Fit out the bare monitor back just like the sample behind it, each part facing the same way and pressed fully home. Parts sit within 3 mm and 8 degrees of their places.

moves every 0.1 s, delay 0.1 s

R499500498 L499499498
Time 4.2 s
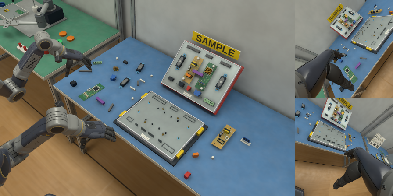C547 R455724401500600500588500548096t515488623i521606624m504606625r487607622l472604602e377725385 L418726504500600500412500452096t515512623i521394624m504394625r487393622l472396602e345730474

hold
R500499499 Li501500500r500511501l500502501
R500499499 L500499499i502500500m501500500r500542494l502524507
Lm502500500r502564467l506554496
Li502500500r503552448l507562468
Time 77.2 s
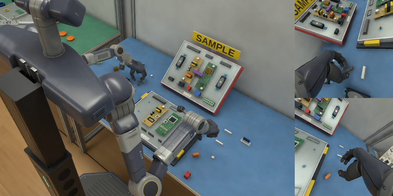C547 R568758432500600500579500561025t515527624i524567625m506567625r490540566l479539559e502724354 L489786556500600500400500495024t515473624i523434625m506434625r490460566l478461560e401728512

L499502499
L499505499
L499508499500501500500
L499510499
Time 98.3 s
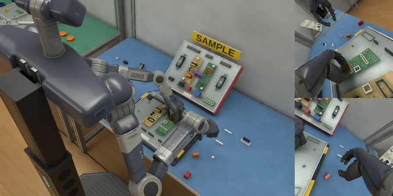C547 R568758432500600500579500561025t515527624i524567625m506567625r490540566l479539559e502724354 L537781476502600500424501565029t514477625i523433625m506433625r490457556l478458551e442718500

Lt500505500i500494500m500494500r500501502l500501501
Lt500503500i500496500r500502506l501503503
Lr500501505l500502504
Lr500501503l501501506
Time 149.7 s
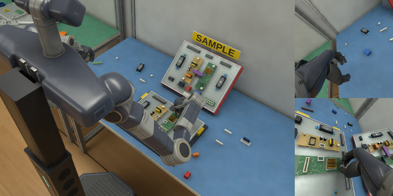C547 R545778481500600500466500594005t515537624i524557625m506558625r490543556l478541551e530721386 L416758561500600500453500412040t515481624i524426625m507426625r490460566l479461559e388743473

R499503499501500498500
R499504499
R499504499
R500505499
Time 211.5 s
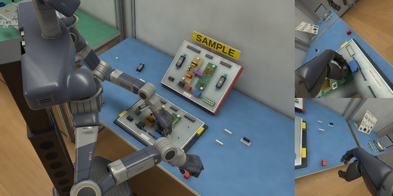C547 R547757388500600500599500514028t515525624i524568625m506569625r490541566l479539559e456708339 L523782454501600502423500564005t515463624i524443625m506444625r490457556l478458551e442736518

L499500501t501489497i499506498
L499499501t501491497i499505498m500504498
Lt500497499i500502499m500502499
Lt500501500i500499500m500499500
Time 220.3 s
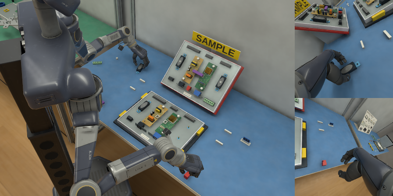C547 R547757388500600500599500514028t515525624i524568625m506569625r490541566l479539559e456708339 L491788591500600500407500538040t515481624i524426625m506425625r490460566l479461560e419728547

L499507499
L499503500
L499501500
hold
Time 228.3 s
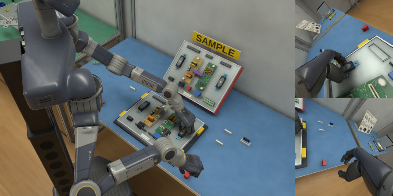C547 R547757387500600500599500514028t515525624i524568625m506569625r490541566l479539559e456708339 L551784457501600500423501564022t515473624i524435625m507435625r490457556l478458551e465723514

hold
L498501501
L498500501t501484496i499506499m499508498
Lt500495499i500502500m500503499
Lt500501500i500499500m500499500
L498500501t500502500i500498500m500498500
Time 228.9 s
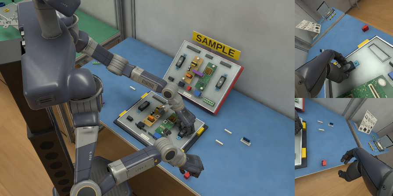C547 R547758388500600500599500514028t515525624i524568625m506569625r490541566l479539559e456708339 L551784457501600500423501564024t515473624i524434625m507434626r490457556l478458551e465723514

Lt500503500i500497500m500497500
Lt500504500i500496500m500496500
hold
Lm500497500r500502504l500501503
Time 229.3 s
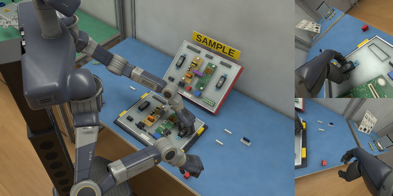C547 R547758387500600500599500514028t515525624i524568625m506569625r490541566l479539559e455708339 L551784457501600501423500564031t515477624i524431625m507430625r490457556l478458551e464723514

hold
Li500499500r500502507l501502506
hold
Ll500500503
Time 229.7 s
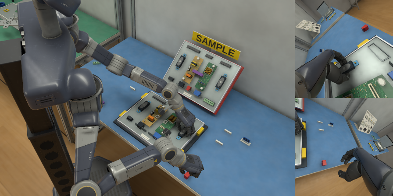C547 R547758387500600500599500514028t515525624i524568625m506569625r490541566l479539559e455708339 L551784457501600501423500564034t515478624i524429625m507428626r490459561l479460555e464723514

Lr500500502l500500502
L499498500r500500502l500500502
L499493500r500500502
L499485502t500496500i500503500m500505500r500500502
L497475507t500495500i500504500
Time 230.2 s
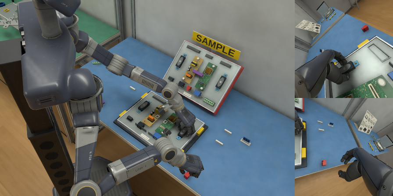C547 R547758387500600500599500514028t515525624i524568625m506569625r490541566l479539559e455708339 L551783457501600501423500564035t515478624i524429625m507428626r490459565l478460559e465723514

L494468513500499500500
L488473528500497500500t500495499i499502500m500502499
L483484542500495500500t500499500e478510526
L480493549500495501500t501494499i499503500m499504499r500500499
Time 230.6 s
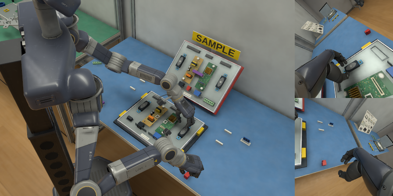C547 R547758387500600500599500514028t515525624i524568625m506569625r490541566l479539559e455708339 L548771464502600501422501562025t515473624i524432625m507433625r490459566l479460559e461724520

L479498550500495501500t500502500i500499500m500499500r500501500
L479501549500495501500t500501500i501500500
L478501549500495501500m500498501r500500501
L478500549500495500500
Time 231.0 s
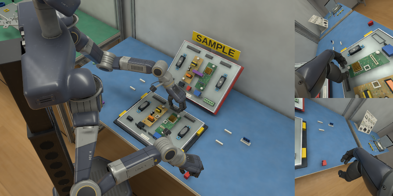C547 R547758388500600500599500514028t515525624i524568625m506569625r490541566l479539559e455708339 L539769485501600500417501555024t515472624i523433625m506434625r490460566l479460559e447730529

L477500548500495500500
L476501548500494501500e471508504
L476501548500494501500e473506503
L476501548500495501500
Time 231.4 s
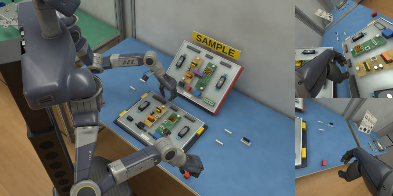C547 R547758387500600500599500514028t515525624i524568625m506569625r490541566l479539559e456708339 L529769506501600500412501548024t515473624i524433625m506433625r490460567l479460559e432735531

L475500547500495501500
L474500547500495500500
L473500546501495500500
L473500546501495501500
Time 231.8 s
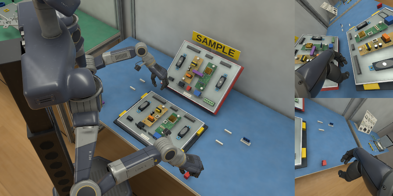C547 R547758388500600500599500514028t515525624i524568625m506569625r490541566l479539559e456708339 L518770527501600500409501541024t515473624i524433625m506433625r490460567l479460559e421738528

L473500546500495501500
L472500545500494501500
L471500544500494500500e488499504
L471499544500495500500e489498507
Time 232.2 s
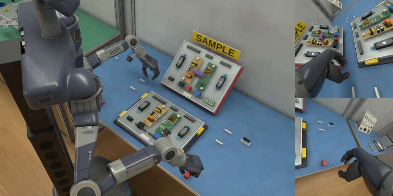C547 R547758388500600500599500514028t515525624i524568625m506569625r490541566l479539559e456708339 L506770547501600500405501533024t515473624i524433625m506433625r490460567l479460559e415739526

L470499544500495501500
L469500544500495501500
L469500543500495500500
L469500543500494500500
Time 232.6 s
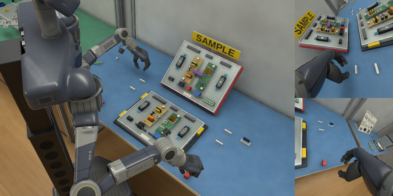C547 R547757388500600500599500514028t515525624i524568625m506569625r490541566l479539559e456708339 L492770566500600500403500525024t515473624i524433625m506433625r490460567l479460559e411738529

L468500542500494500500
L467500541500495500500
L467499541500495501500e490491517
L466499541500494501500e490489519
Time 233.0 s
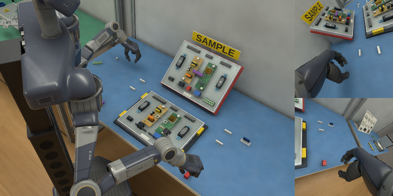C547 R547757388500600500599500514028t515525624i524568625m506569625r490541566l479539559e456708339 L478770585501600500401501517024t515473624i524433625m506433625r490460567l479460559e408736534

L466500541500494500500
L466503539501495500500
L466507538501495500500
L470516533500496500500
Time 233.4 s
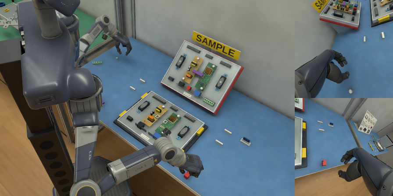C547 R547757388500600500599500514028t515525624i524568625m506569625r490541566l479539559e456708339 L463770603500600500400500508024t515473624i524433625m506433625r490460567l479460559e404731541

L475524526500496501500
L484527517
L491525508501499500500
L496518503
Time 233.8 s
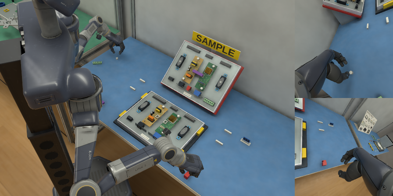C547 R547757388500600500599500514028t515525624i524568625m506569625r490541566l479539559e456708339 L452780615500600499400500503024t515473624i524433625m506433625r490460567l479460559e403727547

L498511500
hold
L499501499
hold
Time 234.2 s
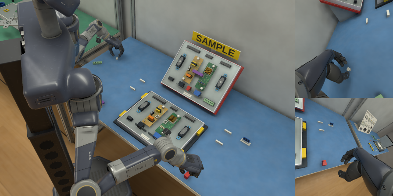C547 R547757388500600500599500514028t515525624i524568625m506569625r490541566l479539559e456708339 L451786616500600500400500503024t515473624i524433625m506433625r490460567l479460559e404727547

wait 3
L500499499
L500499498
hold
hold
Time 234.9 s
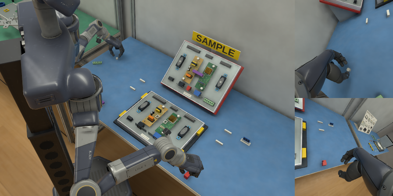C547 R547757388500600500599500514028t515525624i524568625m506569625r490541566l479539559e456708339 L451786615500600500400500503024t515473624i524433625m506433625r490460567l479460559e404727547

hold
Le495497502
Le489495504
Le487494505
Le487493506
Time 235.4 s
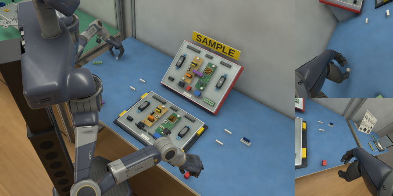C547 R547757388500600500599500514028t515525624i524568625m506569625r490541566l479539559e456708339 L451786615500600500400500503024t515473624i524433625m506433625r490460567l479460559e402726548

L500499500e488491506
Le488491506
Le488490506
Le490491505
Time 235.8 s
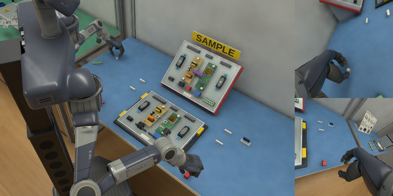C547 R547757388500600500599500514028t515525624i524568625m506569625r490541566l479539559e456708339 L451786615500600500400500503024t515473624i524433625m506433625r490460567l479460559e396723550

hold
hold
L499502499
L499506499
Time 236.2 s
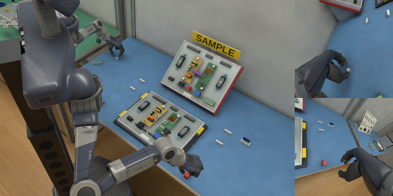C547 R547757388500600500599500514028t515525624i524568625m506569625r490541566l479539559e456708339 L451786615500600500400500502024t515473624i524433625m506433625r490460567l479460559e393721552

L500510500
L500512500
L500510499
L499507500
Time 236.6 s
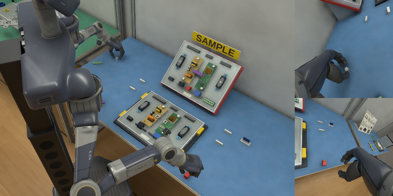C547 R547757388500600500599500514028t515525624i524568625m506569625r490541566l479539559e456708339 L451790615500600500400500503024t515473624i524433625m506433625r490460567l479460559e395721552

hold
hold
Lt500497500i499503500m500504500
Lt500496501i499504501m500505500
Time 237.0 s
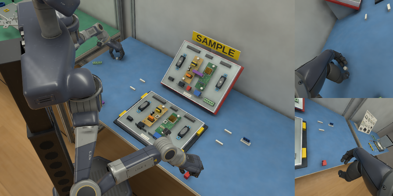C547 R547757388500600500599500514028t515525624i524568625m506569625r490541566l479539559e456708339 L451792615500600500400500502024t515473624i524433625m506434625r490460567l479460559e396721552

Lm500505500
Lt500496500i500505500m500505500
Lt500494500i500507500m500505500
L500500499t500494500i500507500m500505500
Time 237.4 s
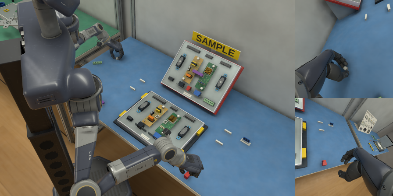C547 R547757388500600500599500514028t515525624i524568625m506569625r490541566l479539559e456708339 L451792615500600500400500502014t515468625i523439626m506440626r490460567l479460559e396721552

Lt500495500i500506500m500506500
Lt500499499i500508499m500506499
Lt500494498i500504499m500502499r500500499
Lt501488496i499504498m500503497r500500497l500500498
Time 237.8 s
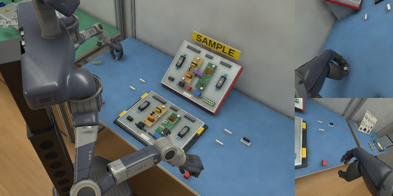C547 R547757388500600500599500514028t515525624i524568625m506569625r490541566l479539559e456708339 L451792615500600500400500503007t515467625i524445626m506445626r490460567l479460559e396721552

Lt502483495i498504498m500504497
Li498505497r500500497l501500497
Li498507497m499506497r500500497
Lt501487496r500500497l501499498
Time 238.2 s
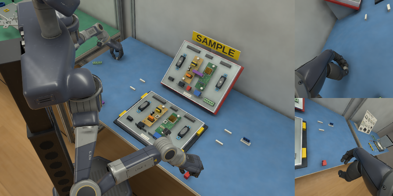C547 R547757388500600500599500514028t515525624i524568625m506569625r490541566l479539559e456708339 L451792615500600500400500503005t515464624i524444626m507444625r490460563l479460557e396721552

Lr500500497l500499498
L499499500
L499493500r500500497l500500498
L499485499
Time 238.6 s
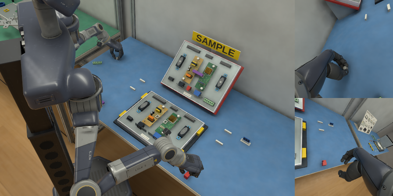C547 R547757388500600500599500514028t515525624i524568625m506569625r490541566l479539559e456708339 L451792615500600500400500503004t515464624i524444626m505444625r490460560l479459554e396721552

L499473499r500499497l500499498
L500461499e486493501
L503452497e485490503
L505449494e487490504
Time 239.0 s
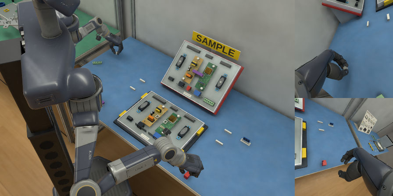C547 R547757388500600500599500514028t515525624i524568625m506569625r490541566l479539559e456708339 L452778615500600500400500502004t515464624i524444626m505444625r490459557l478459552e392720551

L509450489500502500500r499499499l500500499
L513452485500503500500
L519458479499503500500
L525467472499504500500r500498499
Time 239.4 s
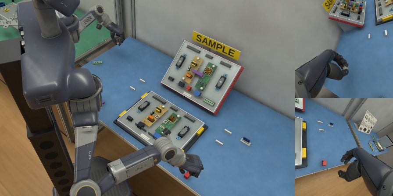C547 R547757388500600500599500514028t515525624i524568625m506569625r490541566l479539559e456708339 L457756610500600501400500505004t515464624i524444626m505444625r490458556l478458551e387716553

L530482465500506500500e504501501
L532494460500507500500e506505498
L531499457499506499500e508508496
L530500457499506499500
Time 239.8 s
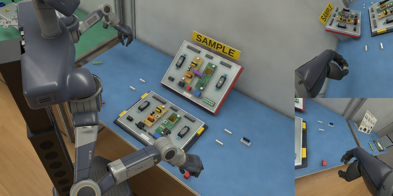C547 R547757388500600500599500514028t515525624i524568625m506569625r490541566l479539559e456708339 L471750594500600500401500514004t515464624i524444626m505444625r490457556l478458551e389717553

L528500456500507500500
L527499454500507500500
L525499454499507499500e510507498
L523499453499507499500e510505499
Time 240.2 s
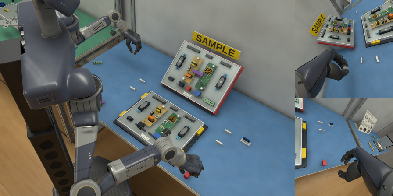C547 R547757388500600500599500514028t515525624i524568625m506569625r490541566l479539559e456708339 L484750575500600500403500524004t515464624i524444626m505444625r490457556l478458551e394721551

L521500452500507500500
L519500451500506500500
L517499450500506499500
L515499450500507499500e513505498
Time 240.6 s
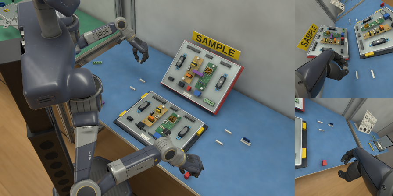C547 R547757388500600500599500514028t515525624i524568625m506569625r490541566l479539559e456708339 L494750553500600500406500534004t515464624i524444626m505444625r490457556l478458551e399724550

L512500449500507500500t500487496e514503500
L510500449500507500500
L508499448499507500500
L506499448499507500500
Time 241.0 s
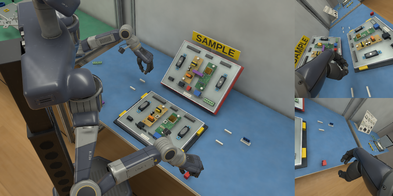C547 R547757388500600500599500514028t515525624i524568625m506569625r490541566l479539559e456708339 L500750531500600500410500544004t515464624i524444626m505444625r490457556l478458551e405726549

L504500448500507499500
L502499447500506499500
L500499447500506500500e521503496
L498500448500507500500e522502496
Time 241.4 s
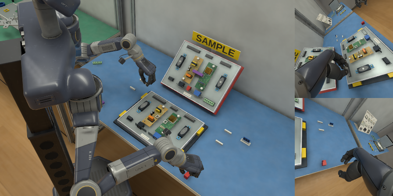C547 R547758388500600500599500514028t515525624i524568625m506569625r490541566l479539559e456708339 L502749507500600500415500553004t515464624i524444626m505444625r490457556l478458551e413729546

L497504449499507499500e520504491
L495510450499506499500
L494521456500505500500
L494531463500504500500
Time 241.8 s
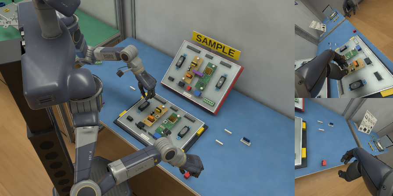C547 R547758388500600500599500514028t515525624i524568625m506569625r490541566l479539559e456708339 L502753484500600500421500561004t515464624i524444625m505444625r490457556l478458551e422731543

L494539474500503500500
L496541484499502499500
L497536492499501499500
L498529498
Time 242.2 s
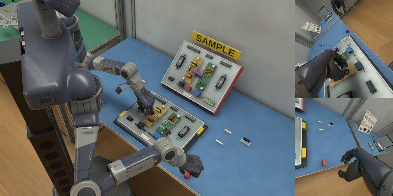C547 R547758387500600500599500514028t515525624i524568625m506569625r490541566l479539559e456708339 L500770474500600500423500564004t515464624i524444625m505444625r490457556l478458551e420736535

L499519500
L499511501
L499505501
hold
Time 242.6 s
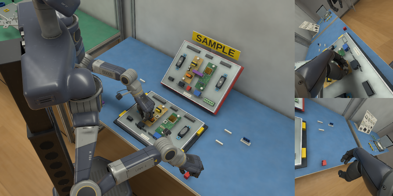C547 R547758388500600500599500514028t515525624i524568625m506569625r490541566l479539559e456708339 L500778474500600500423500564004t515464624i524444625m505444625r490457556l478458551e417736534

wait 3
L498500501
L498500502
hold
hold
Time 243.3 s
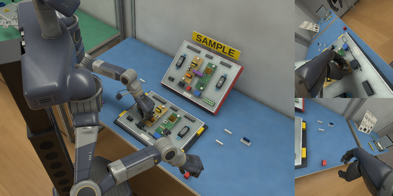C547 R547758387500600500599500514028t515525624i524568625m506569625r490541566l479539559e456708339 L500778474500600500423501564004t515464624i524444625m505444625r490457556l478458551e416736534

hold
L499500500501500500500
L498502500
L498504500
L499505501
